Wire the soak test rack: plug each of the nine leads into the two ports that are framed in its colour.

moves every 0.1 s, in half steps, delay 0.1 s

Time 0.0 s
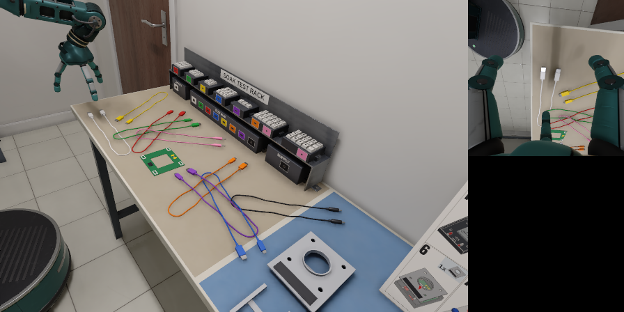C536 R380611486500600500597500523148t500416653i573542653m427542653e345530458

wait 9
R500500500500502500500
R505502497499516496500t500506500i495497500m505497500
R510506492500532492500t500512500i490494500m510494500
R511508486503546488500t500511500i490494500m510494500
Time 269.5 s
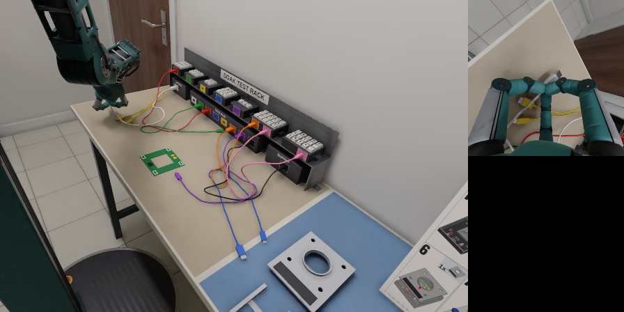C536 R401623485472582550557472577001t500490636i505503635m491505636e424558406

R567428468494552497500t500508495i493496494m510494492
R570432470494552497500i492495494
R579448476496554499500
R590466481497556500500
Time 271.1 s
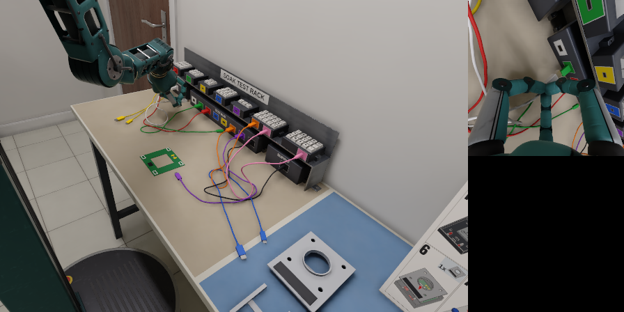C536 R462622498545582536586471457000t500491636i505503635m491505637e430557407

R504530545511498488500
R512516531507496493500
R512506517503498497500
Rt500506496i494497496m508495494
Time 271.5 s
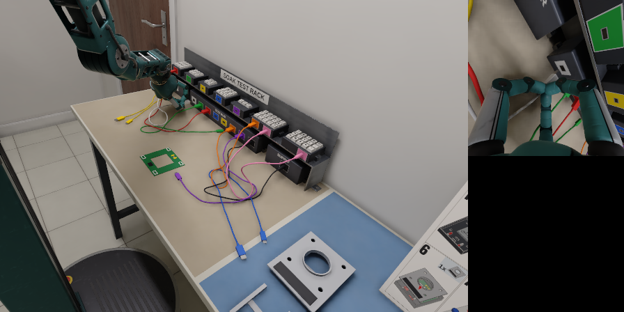C536 R463628507552575541583467456000t500491636i505503635m491505637e432554416

hold
hold
hold
R501502501
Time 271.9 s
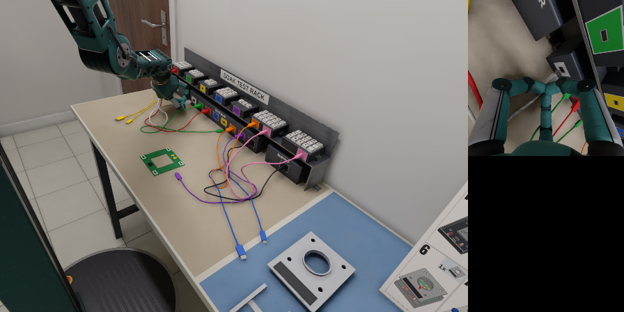C536 R464628507552575541583467456000t500491636i505503635m491505637e432554417

R504502501501500499500
R507500504
R507500504
R506500506
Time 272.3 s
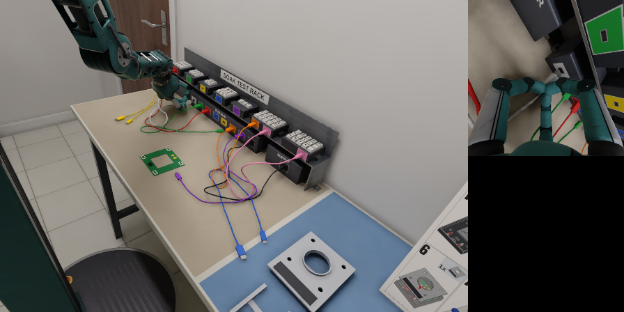C536 R465628508552575541583467455000t500491636i505503635m491505637e432554417

R506500506
hold
hold
hold
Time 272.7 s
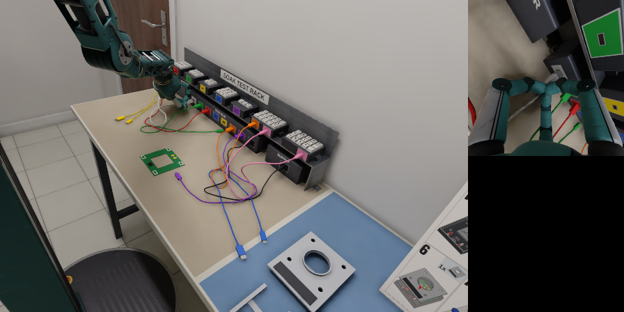C536 R465628508552575541583467455000t500491637i505503635m491505637e433553419

R506498506
R513498510
R517498514
R517498514t500507495i493496494m509495493
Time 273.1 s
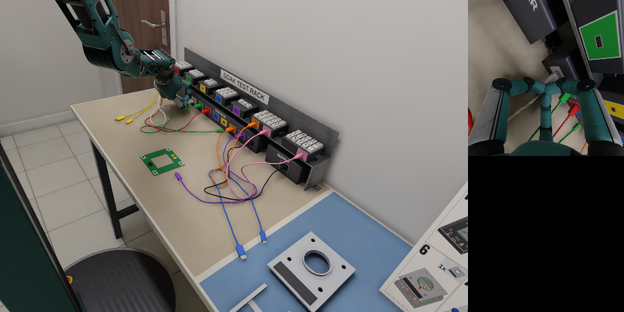C536 R466628509552575541583467456000t500491636i505503635m491505637e433552420

R522496518t500508495i492495494m510494492
R524494521501502499500t500509494i492495493m511494491
R526496522
R529496522
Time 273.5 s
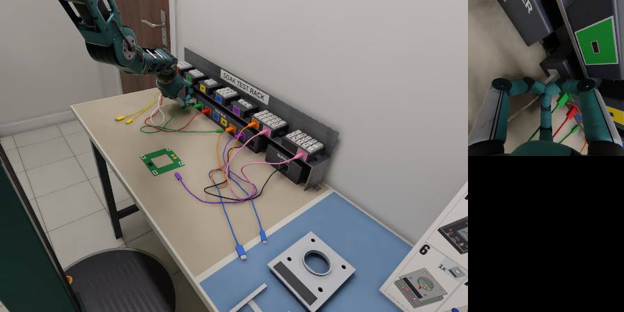C536 R468628510552576540583467455000t500490636i505503635m491505636e435551422

R529496522t500509495i492495494m511494492
R526496522
R517498514
R507500504
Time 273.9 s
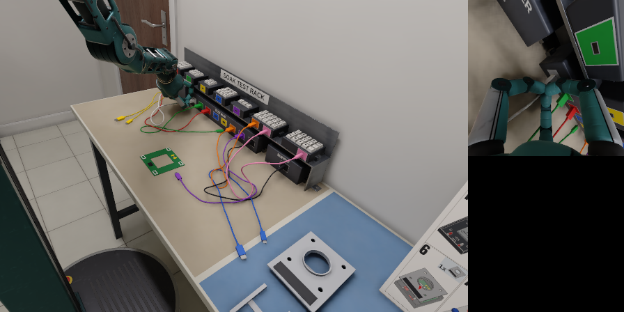C536 R468628510552576540583467456001t500490636i505503634m491505636e435550424

R500502500
R496502496500500500500
R496502496
R497502494
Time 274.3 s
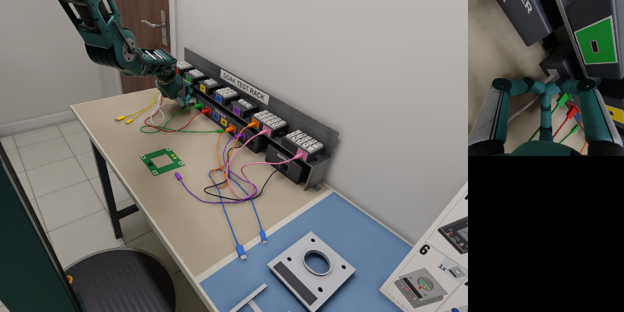C536 R468628510553575541583466455000t500491636i505503635m491505637e434552421

R496502496
R497502497
hold
R496500496t500505496i496497496m507496494
R494502494t500498498i503502499m500500497
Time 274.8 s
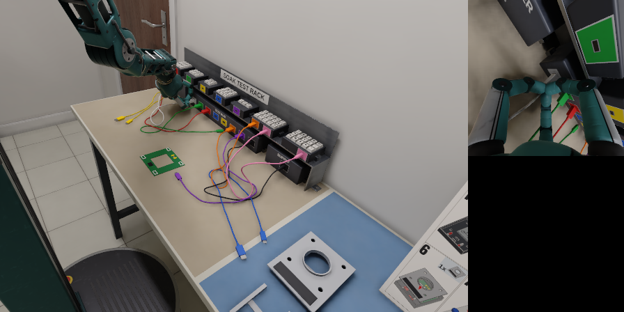C536 R467628510552575541583466455000t500491637i505503635m491505637e434552421

R491502492t500493500i509505501m495503500
R487500490t500492500m493504500
R484496488t500494501
R480490483
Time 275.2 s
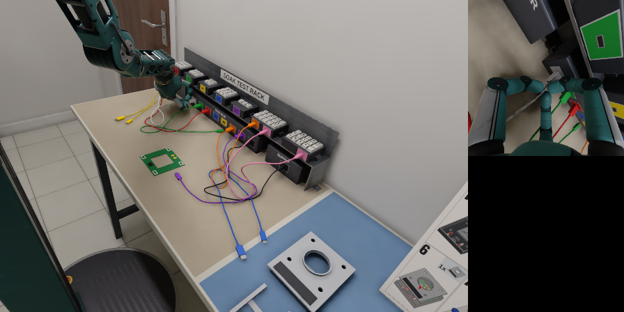C536 R466628509552575541583467455012t500485636i512507636m488507636e433553419

R468478475t500500501m499500500
R461468468t500501500
R473476477
R491490492
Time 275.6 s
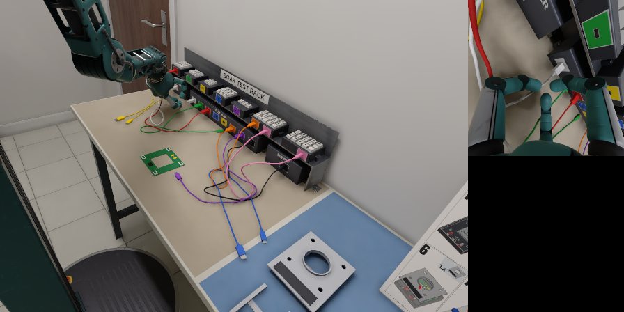C536 R459624504552575541583467455017t500483637i514508636m485509636e429556410

hold
hold
hold
hold
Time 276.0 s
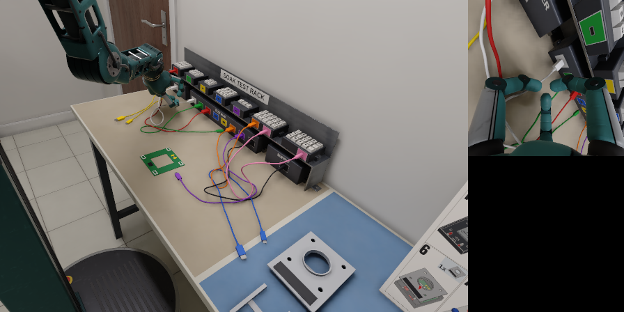C536 R458623503552575541583467455017t500483637i514508636m485509636e428557409

R512496479496506502500
R529492458490514502500
R544492440487522502500
R555494428484526502500
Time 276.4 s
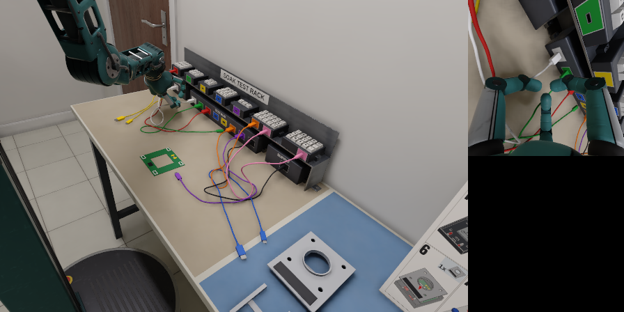C536 R461622498553577536581466452017t500483636i514508636m485509636e429557407

R558496422482528502500
R558498420480528500500
R558500422483528500500
R558502422482528502500
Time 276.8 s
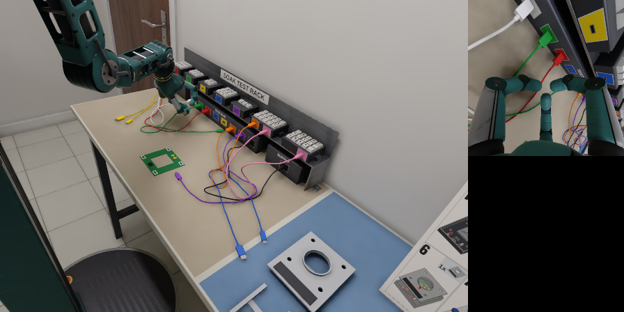C536 R474621481557581515571460442017t500483636i514508636m485509636e429558402

R556510424482528502500
R552520431483526500500
R539532448487518499500
R523536470493510499500
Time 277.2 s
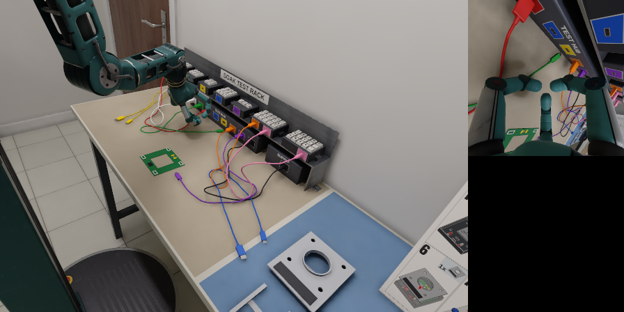C536 R485623464557582493559453434017t500483636i514508636m485509636e431558400

R510536487497506500500
R503532497
R497520500
R494506500
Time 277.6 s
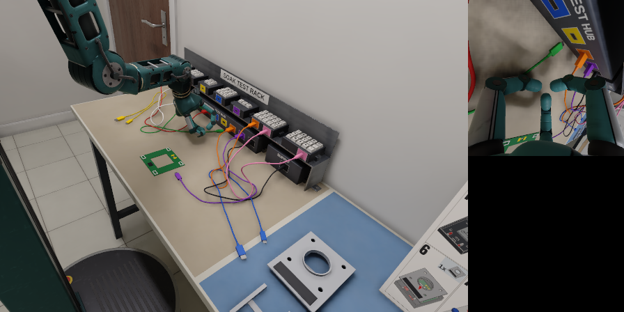C536 R489631460556581487555451433017t500483636i514508636m485509636e433558401

R491500497
R486500495
R476502493t500499501
R467502491t500498501
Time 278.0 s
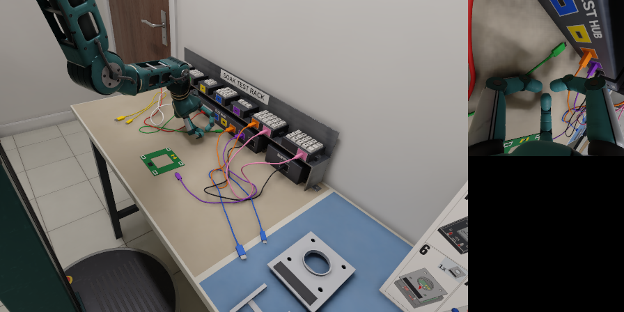C536 R487632459556582487555451433016t500484636i514508636m485509636e432558400

R466500489
R466500489
R479500493
R491498497
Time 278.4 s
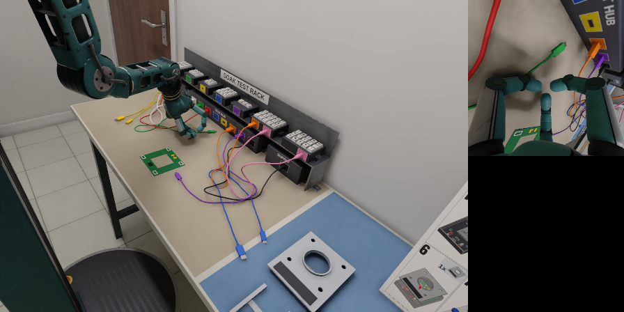C536 R480632457556582487555451433017t500484636i514508636m485509636e428559396

R500486500
R503474503501500501500
R505480515513498507500
R506494525526498511500t500501499
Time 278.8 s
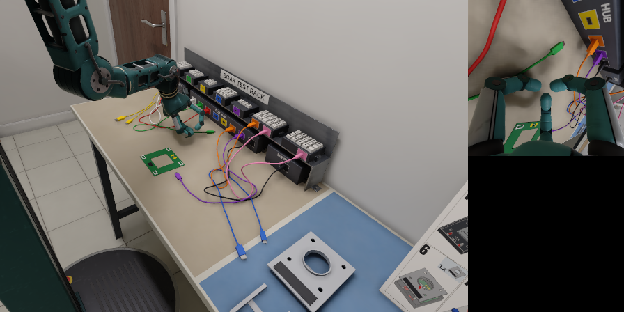C536 R479629457556582487556452432017t500483637i514508636m485509636e428559395

R508500527529500511500
R508500524526500511500t500501500
R506502520520500508500
R503502514514500505500
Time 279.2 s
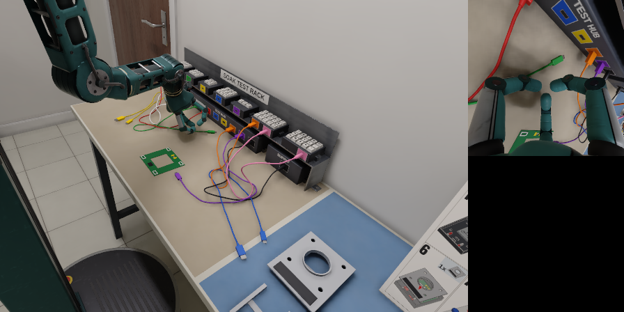C536 R480628463549587504559470425017t500483636i514508636m485509636e428560393

R502500507
hold
hold
hold
R510504504500506500500
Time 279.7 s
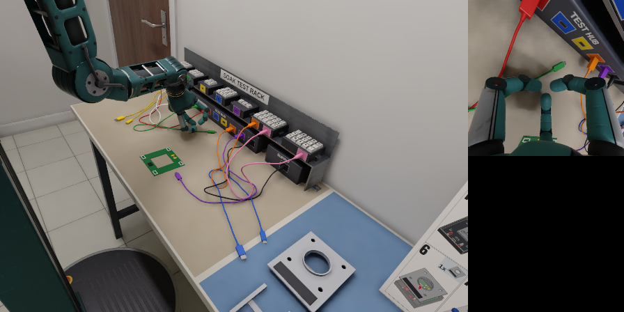C536 R481628465547588509560476424017t500484637i514508636m485509636e428560393

R523508508501512499500
R537512511501518499500
R544516515500522497500
R536518512500518497500
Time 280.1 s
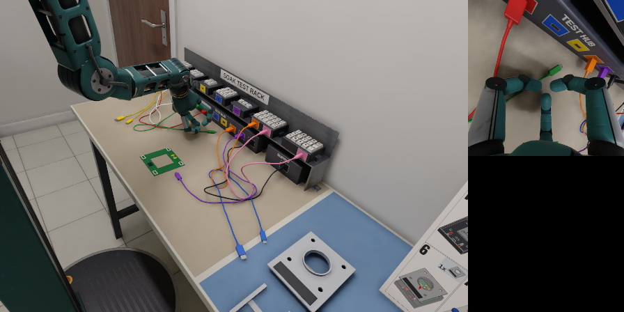C536 R485630466548587506553476419017t500484637i514508636m485509636e430559396

R523518508501512499500
R510516501
R503514500
R500508500500500500500
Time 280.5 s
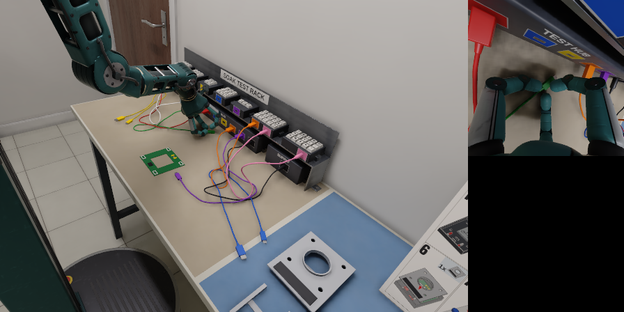C536 R491634468549587501545476414017t500484637i514508636m485509636e434558401

hold
hold
R500504500t500503500i498499500m502499501
R500506500t500505500i496498500m504498501
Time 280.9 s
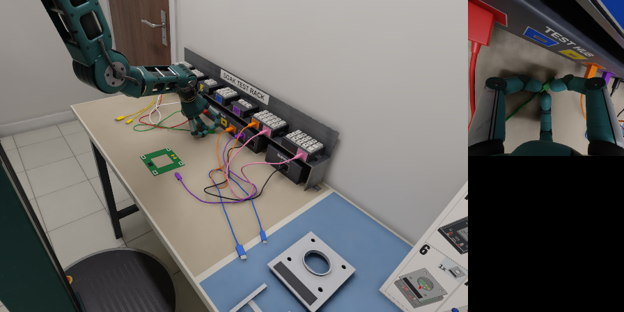C536 R491635468549587501545476414017t500484637i514508636m485508636e434558402

Rt500505500
Rt500505500i496498500m504498500
Rt500505500i496498500m505497500
Rt500505500i496498500
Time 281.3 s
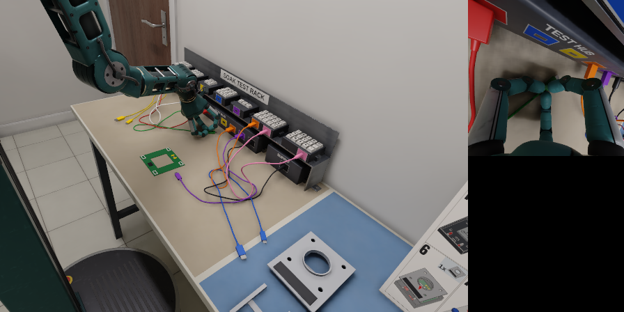C536 R491635468549587501545475414008t500489637i510506636m488507637e435558402

Rt500500499i496497500m500500499
Rt500501499i499500500m501499499
Rt500504496i496498496m505497496
R500504500t500508495i493496494m509495494
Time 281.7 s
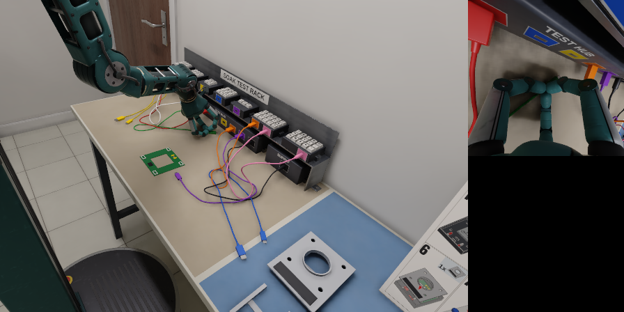C536 R491635468549587501545475414004t500491637i507504637m489506637e435558402

R499496499t500509494i491495492m511493492
R494488497
R493480496t500507495i493496495m509495494
R490476493t500506496i494497496m508496495
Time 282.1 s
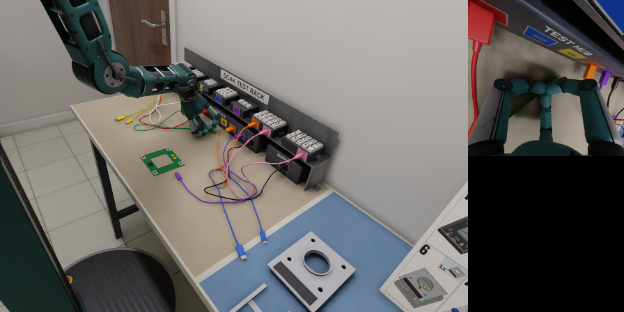C536 R490634468549587501545476414001t500492637i506504635m490506636e434558401

R491478492
R493484493
R497492497
hold
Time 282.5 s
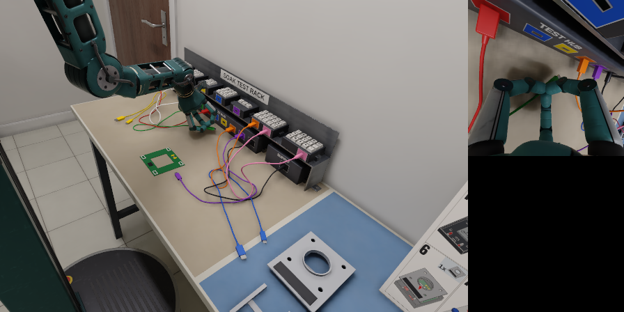C536 R489629466549587501545476414001t500492637i506504635m490506637e432559398

hold
R482484507500492497500
R464464515500482497500
R447450521500474497500
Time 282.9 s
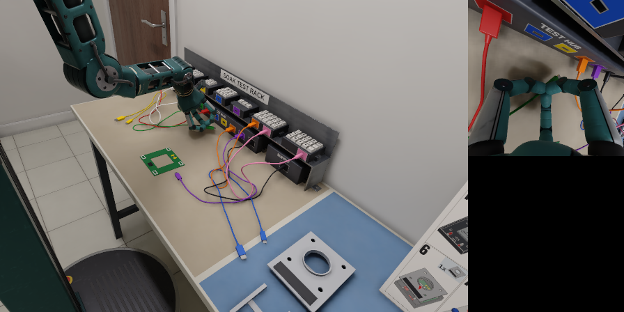C536 R487628467550587502547475415001t500492637i506504635m490505637e431559397

R437444531501470496500
R436448544501468496500t500507495i494496495m508495494
R440454556500468497500t500508495i493496494m509495493
R446462568500468500500t500507495i494496495m508495494
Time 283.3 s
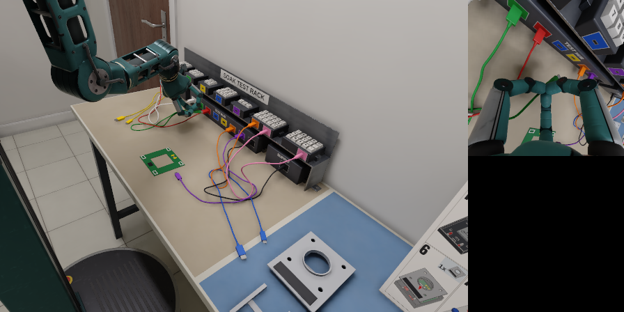C536 R475617474551585514563474427001t500492637i506504635m490505637e427559394

R449466576500470500500t500508495i493496494m509495493
R449470579500470500500t500507495i494496495m508495494
R451472577500470500500
R458484581500472497500
